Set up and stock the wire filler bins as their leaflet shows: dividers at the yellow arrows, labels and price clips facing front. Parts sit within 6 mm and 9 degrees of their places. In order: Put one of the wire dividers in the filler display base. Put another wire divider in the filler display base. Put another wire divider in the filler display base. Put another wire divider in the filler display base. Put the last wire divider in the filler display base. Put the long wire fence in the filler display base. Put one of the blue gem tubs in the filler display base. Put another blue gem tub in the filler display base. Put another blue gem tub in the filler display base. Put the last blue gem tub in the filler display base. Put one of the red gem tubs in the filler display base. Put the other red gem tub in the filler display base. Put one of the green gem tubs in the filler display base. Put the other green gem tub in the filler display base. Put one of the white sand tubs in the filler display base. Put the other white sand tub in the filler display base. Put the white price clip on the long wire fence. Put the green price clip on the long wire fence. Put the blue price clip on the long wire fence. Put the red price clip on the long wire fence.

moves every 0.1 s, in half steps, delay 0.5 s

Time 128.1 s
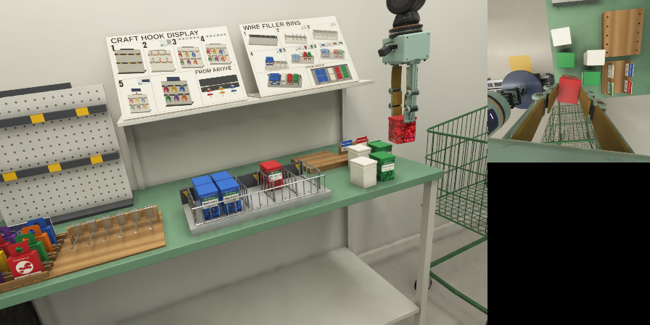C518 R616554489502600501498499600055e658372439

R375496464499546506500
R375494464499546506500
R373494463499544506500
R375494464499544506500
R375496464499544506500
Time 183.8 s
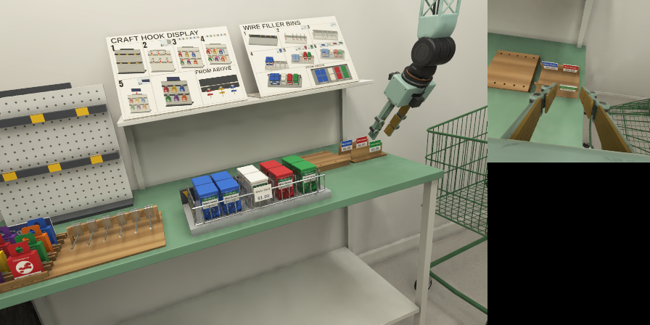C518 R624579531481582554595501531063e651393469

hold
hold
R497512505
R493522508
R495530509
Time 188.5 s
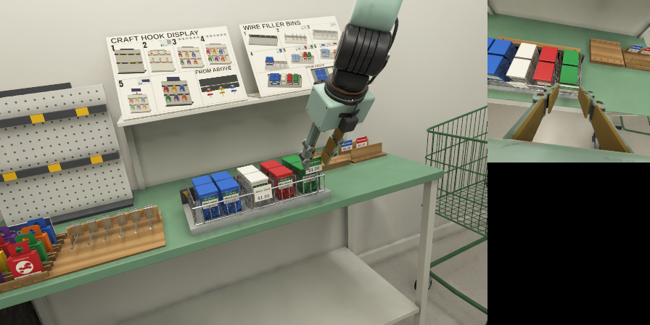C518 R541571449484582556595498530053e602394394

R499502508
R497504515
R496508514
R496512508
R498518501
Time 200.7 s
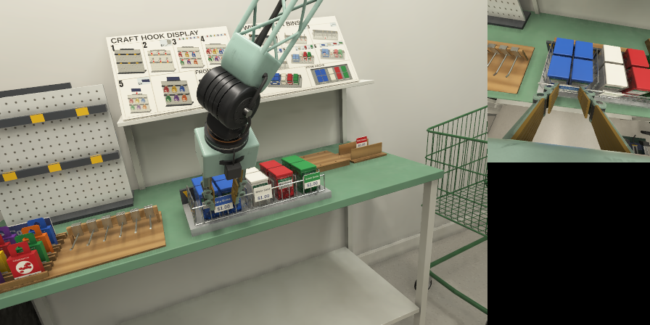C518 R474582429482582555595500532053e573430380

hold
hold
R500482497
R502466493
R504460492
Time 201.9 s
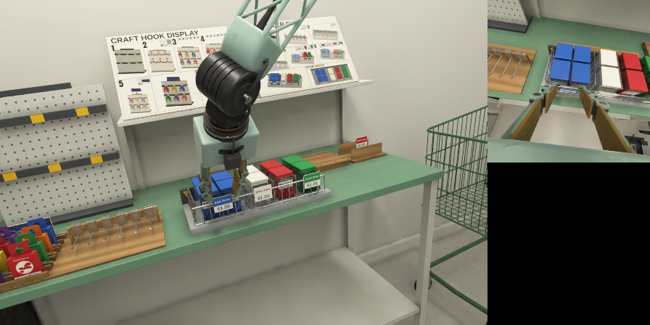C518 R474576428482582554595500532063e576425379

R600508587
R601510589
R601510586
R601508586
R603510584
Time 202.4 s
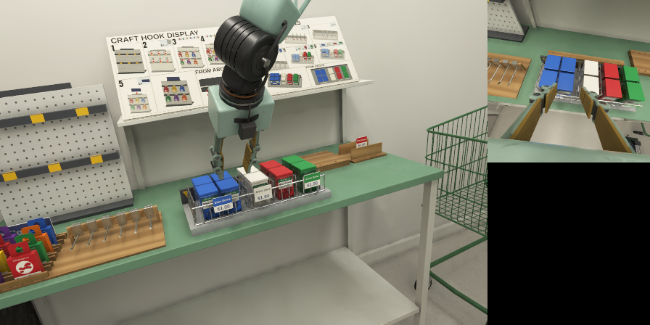C518 R488562438481582554595501532063e589408387

R602508587
R602508587
R602508587500504497500
R601508586
R601510586
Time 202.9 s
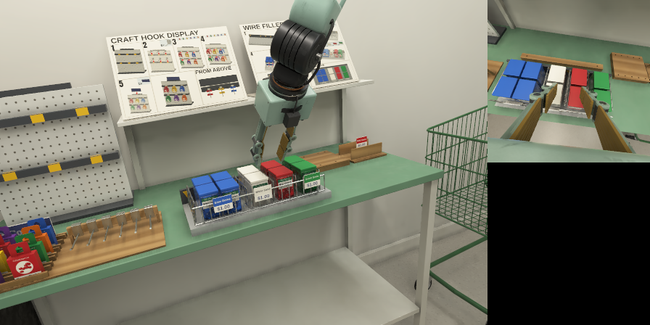C518 R512565458480582554595501533063e597400399

R601510586
R601508586
R600510584
R601510586
R601510586
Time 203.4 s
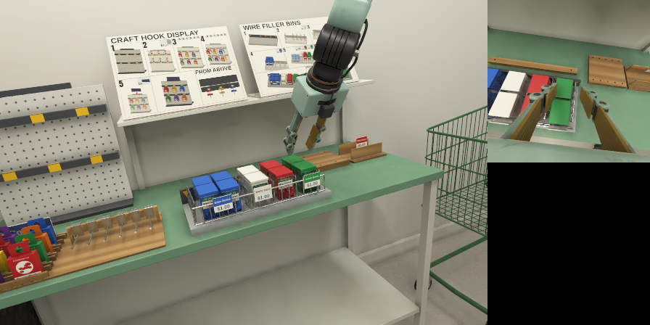C518 R538567480481582554595501532063e608394415

R601508586
R603510584
R601508586
R601510586
R601508586
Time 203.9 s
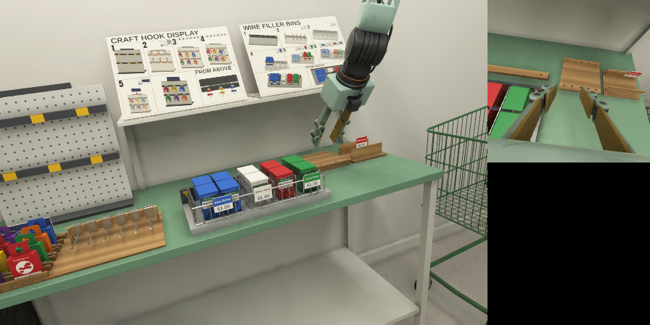C518 R564569502481582554595501532063e620391433

R601508586
R600510584
R594516583
R584522577
R554532559
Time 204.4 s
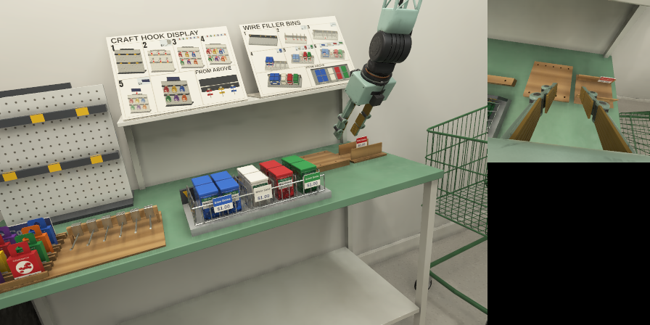C518 R590571524481582554595501532063e635391451

R523540538
R501534520
R497520510
R497508502502502499500
hold
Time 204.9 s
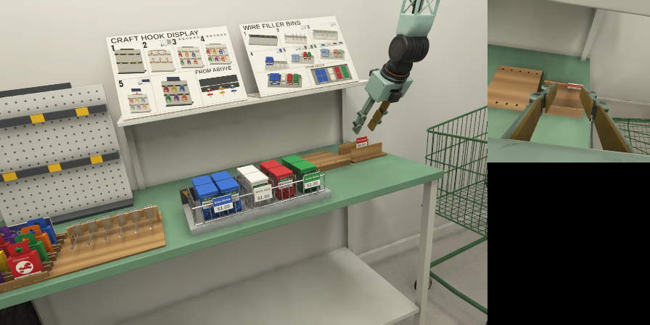C518 R615575546481582554595501532063e651393469

hold
hold
hold
R500500500
hold
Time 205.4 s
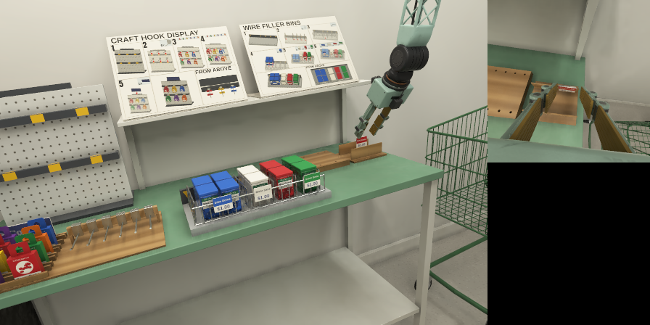C518 R618582552482582554595500531063e651400476

R497510502
R493520508
R492528509
R495526507
R497522502
R498514501
R500506500
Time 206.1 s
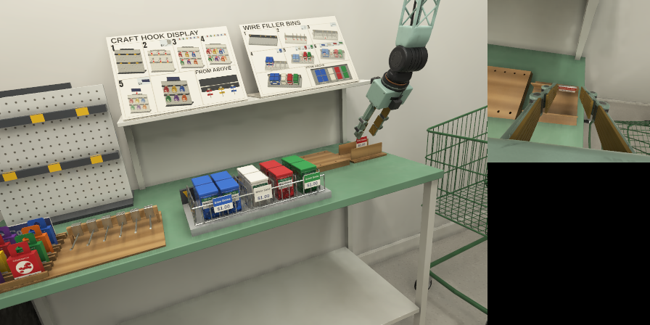C518 R618582552483582555595500531063e650400477

hold
hold
R500500500500500500481
hold
hold
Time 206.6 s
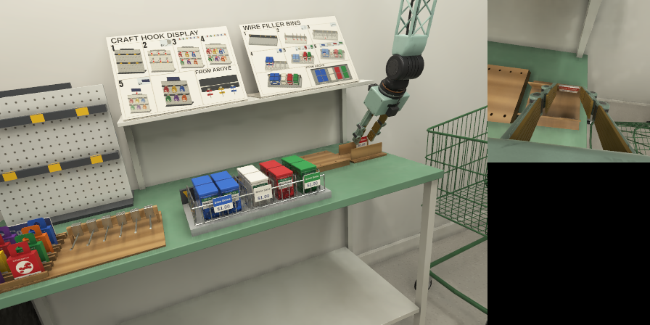C518 R616588553483582555595500531063e648405480

hold
hold
hold
R500486500
R502472499
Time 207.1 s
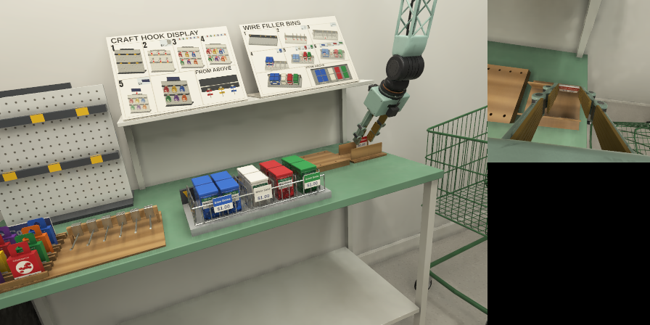C518 R616589553483582555595500531053e648405481

R502462496
R500458497
R497436490
R488416479
R457426452
R424454433
R403478419
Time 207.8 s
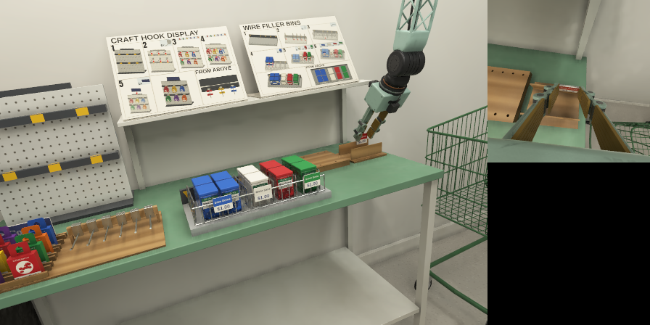C518 R616584553482582555595500531053e650402478

R399484414
R397488416
R397488416
R399488414
R399490411
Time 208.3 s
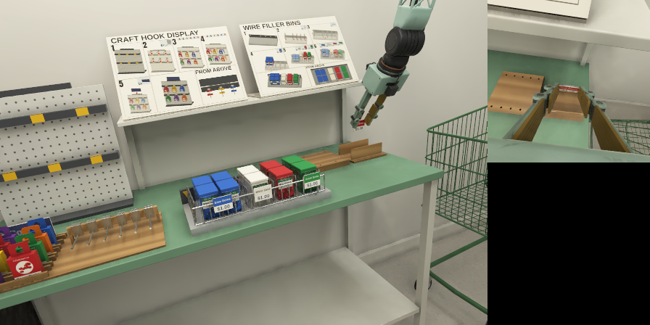C518 R608568544482582554595500531053e650389462

R404490408
R409492404
R412494402
R416496398
R421498394
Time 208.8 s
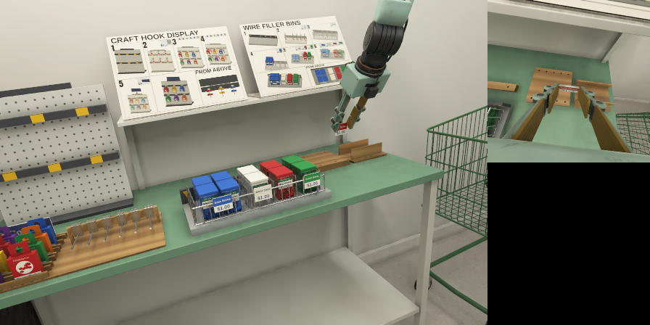C518 R582564522483582555595499530053e633387444

R423498393
R425502393498498501500
R429502391
R427500389
R427500389
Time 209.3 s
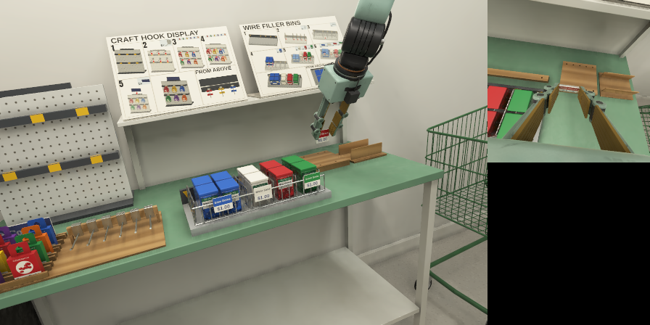C518 R559562497483582555595499530053e620388425

R427502389
R430506392
R438528412
R449552439
R469564471
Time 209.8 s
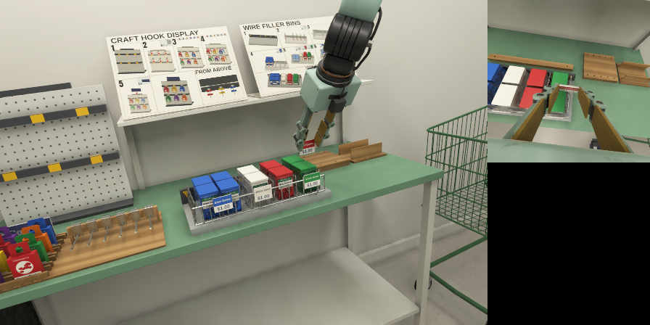C518 R540562469483581555595499530053e610390406

R487558493
R498540504
R502524506
R504510502498498501500
hold
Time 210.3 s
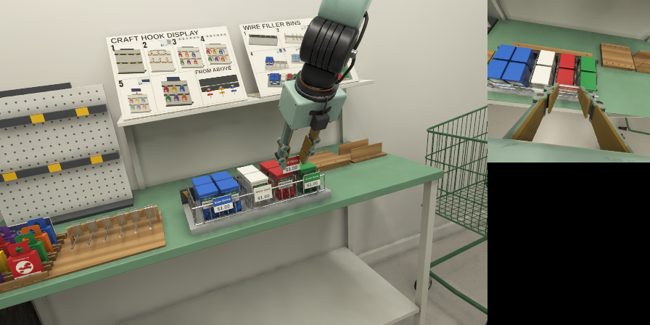C518 R523568444484582555595499530053e598398390

hold
hold
R498500501
hold
R498500501
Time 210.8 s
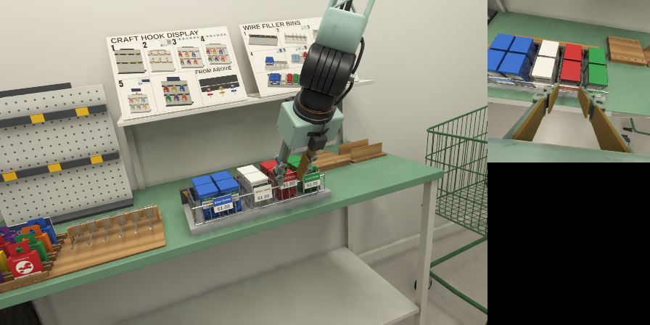C518 R522577443482582555595500531053e593404390

hold
hold
hold
R498500507
R496502514
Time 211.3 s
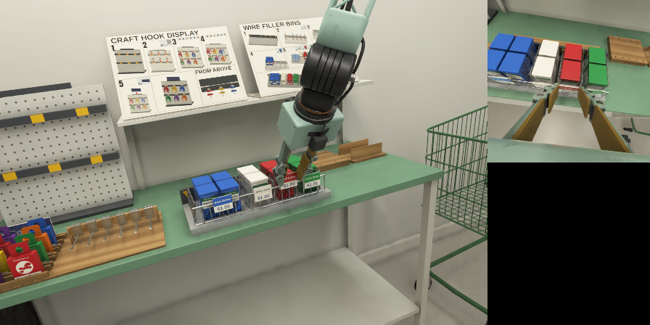C518 R522577443482582554595500531053e593404391

R496508514
R496514508
R498518501
R500520497
R502518496
R502514496
hold
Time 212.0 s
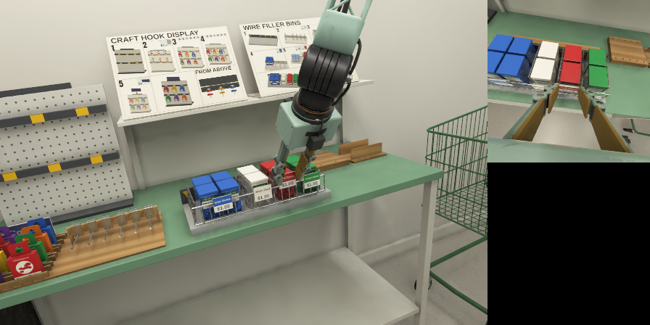C518 R521578445482582554595500531053e592405392

hold
hold
R500500500
hold
R502500499
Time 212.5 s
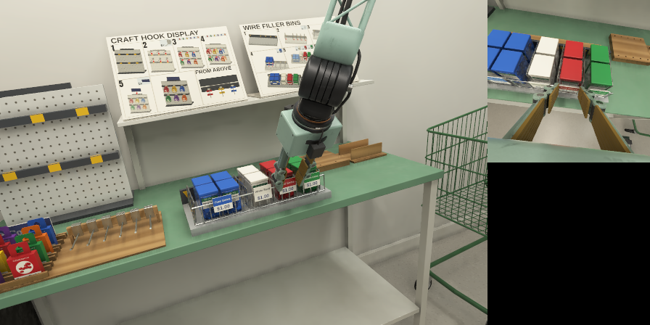C518 R521582445482582555595500531053e589408392

hold
hold
hold
R500500500500500500510
hold
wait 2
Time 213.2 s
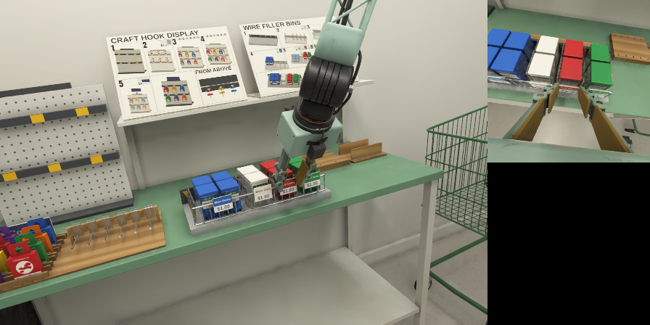C518 R521582445482582554595500531053e589408392

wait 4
R502484496
R504468492
R504460489
R503464490
R503450488
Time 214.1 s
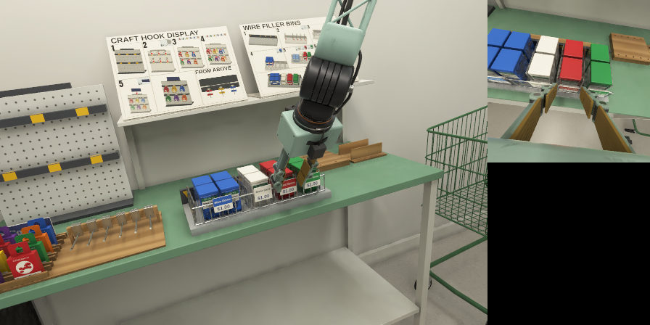C518 R521582445482582554595500531063e589408392

R505430483
R506428482
R506440485
R503460490
R501476494
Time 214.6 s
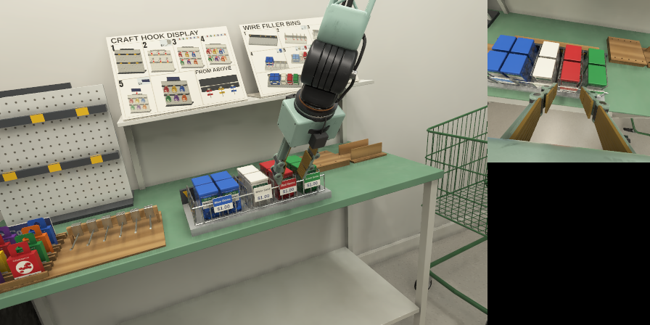C518 R522574443481582554595500532063e594402390

hold
R500498500
hold
hold
hold
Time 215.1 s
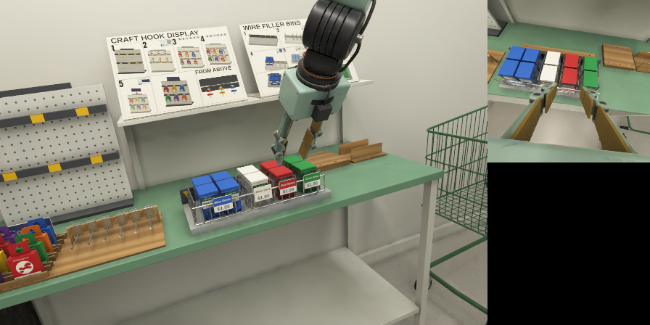C518 R523559439481582554595501532063e604392387

hold
hold
hold
hold
hold
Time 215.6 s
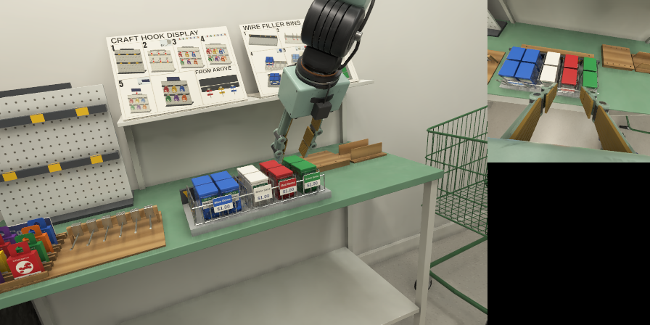C518 R523559439482582554595500531063e604391387

hold
hold
hold
hold
hold
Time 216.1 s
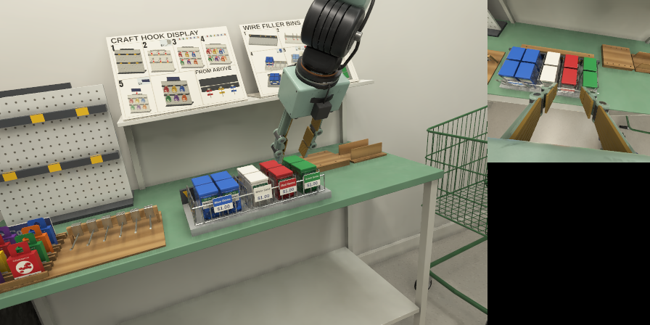C518 R523559439482582554595500531063e604391387

done
